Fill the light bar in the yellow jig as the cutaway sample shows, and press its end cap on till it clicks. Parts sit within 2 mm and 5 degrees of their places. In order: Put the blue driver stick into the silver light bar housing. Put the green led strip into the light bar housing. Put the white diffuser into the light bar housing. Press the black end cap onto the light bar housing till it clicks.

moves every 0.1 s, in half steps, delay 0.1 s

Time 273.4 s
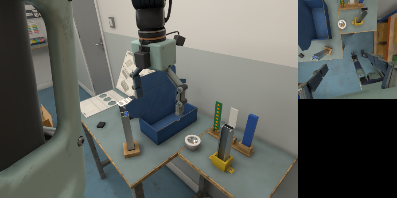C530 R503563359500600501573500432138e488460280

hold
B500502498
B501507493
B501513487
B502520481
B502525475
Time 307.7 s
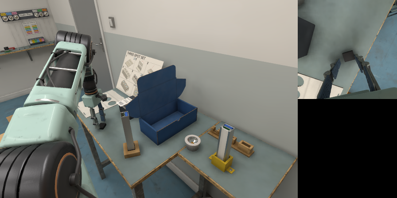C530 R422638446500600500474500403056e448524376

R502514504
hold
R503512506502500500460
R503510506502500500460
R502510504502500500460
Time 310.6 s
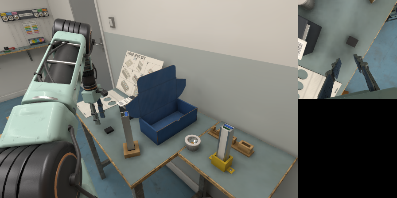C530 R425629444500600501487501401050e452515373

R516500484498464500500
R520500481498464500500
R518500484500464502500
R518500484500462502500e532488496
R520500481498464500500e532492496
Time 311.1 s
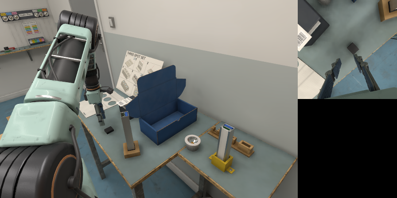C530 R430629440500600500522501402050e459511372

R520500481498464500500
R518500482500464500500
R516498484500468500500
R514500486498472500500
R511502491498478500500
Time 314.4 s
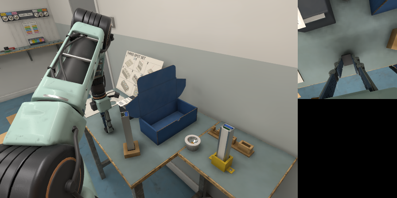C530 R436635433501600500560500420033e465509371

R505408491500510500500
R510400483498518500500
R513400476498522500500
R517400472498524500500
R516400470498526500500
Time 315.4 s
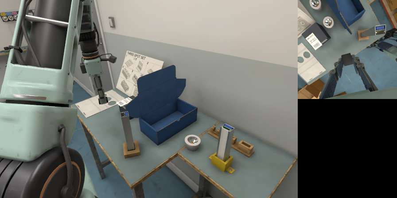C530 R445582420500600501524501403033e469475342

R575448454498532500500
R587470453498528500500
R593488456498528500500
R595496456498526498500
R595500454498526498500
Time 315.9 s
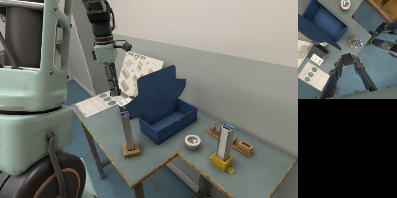C530 R467572408500600501496501400033e473467327

R593500456500526500500
R595500456500526500500
R595500456498526498500
R597500455498526498500
R597500455500526498500
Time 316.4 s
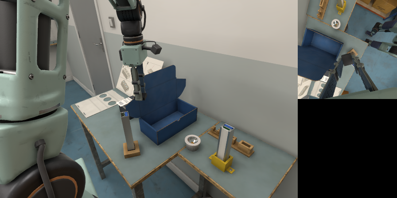C530 R493572395500600500471500404033e476464318

R593502456500524500500
R595506458500526500500
R596510460500526498500
R594514462500524498500
R594516464500526498500
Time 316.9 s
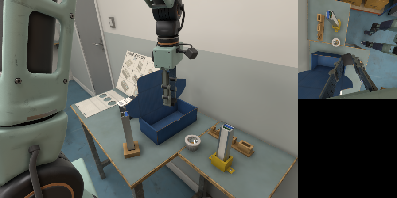C530 R520574384500600501449501414033e483465316

R594520466500526498500
R594526466500524500500e549520504
R597528467500524500500e553524505
R595528470500526498500e549524508
R589526470500526498500
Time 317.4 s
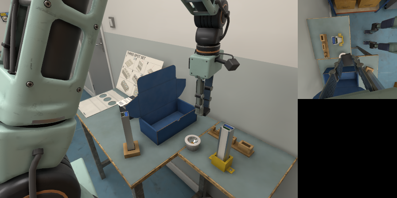C530 R547580375499600500430500429033e496471318

R575524474500520498500
R554522481500514498500
R529522490500508498500
R510520499
R502512500
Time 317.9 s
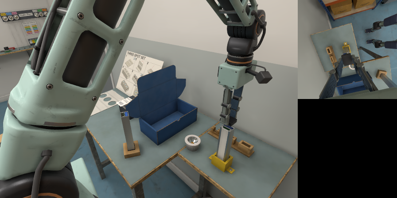C530 R562587370500600500420500440033e504476320

hold
hold
hold
hold
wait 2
R500510500
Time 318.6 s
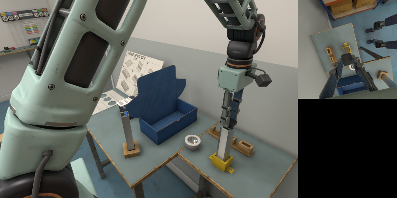C530 R562588370500600500420500440033e504476320

R498518502
R500518502
R500514500
R500512500
R500512500
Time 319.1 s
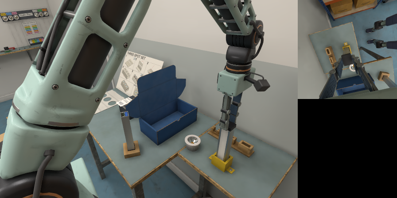C530 R562592370500600500420500440033e505477321

R500512500
R500512500
R500512500
R500514500
R500518500
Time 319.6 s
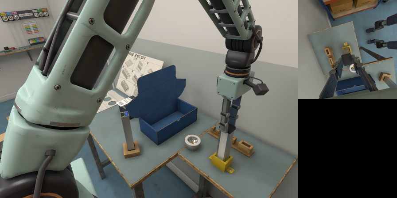C530 R562594370501600500420501440033e506478322

R498522500
R498522500
hold
hold
R500514500
R500506500
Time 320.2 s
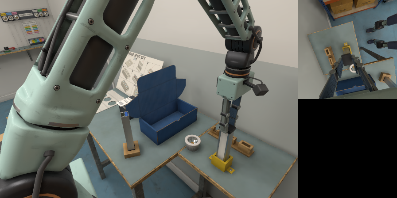C530 R562594370500600500420500440033e506478322

R498498500
R500492500
R500492500
hold
R500496500
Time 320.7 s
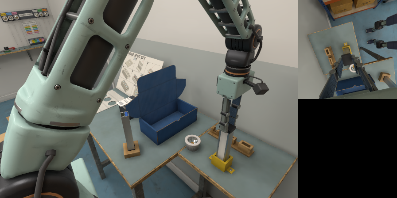C530 R562593370500600500420500440033e505478321

hold
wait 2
R500504500
R500510500502500500520
hold
R498502500500500500500
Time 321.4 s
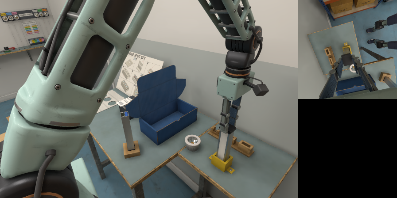C530 R562594370500600501420501440040e506478321

R500502500
hold
hold
R500498500
R500488500
R500474500500500500540
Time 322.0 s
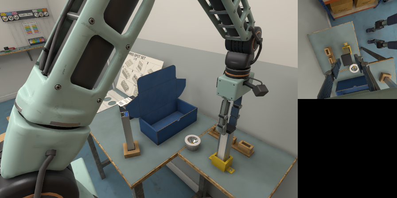C530 R562594370500600500420501440053e505478321

R496450497500500500540
R491430493500500500540
R480422484500500500540
R473432479500500500540
R478452483500500502540
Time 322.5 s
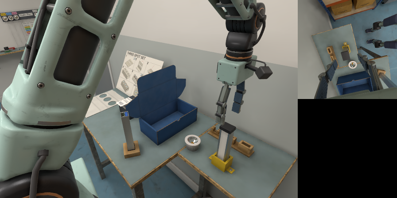C530 R558576367501600501420502440100e496470315

R487470490498500502538
R494488497
hold
hold
hold
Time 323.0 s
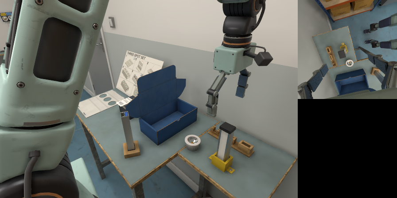C530 R556572365500600500420500440138e494468314

hold
hold
hold
hold
hold
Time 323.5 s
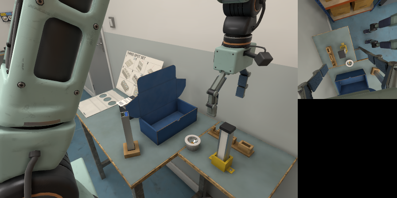C530 R556572365500600500420500440138e494468314

hold
hold
hold
hold
hold
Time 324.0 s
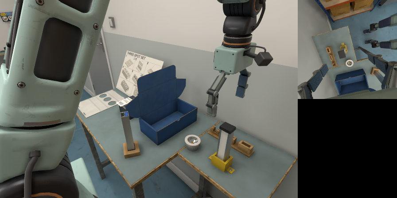C530 R556572365500600500420500440138e494468314

done
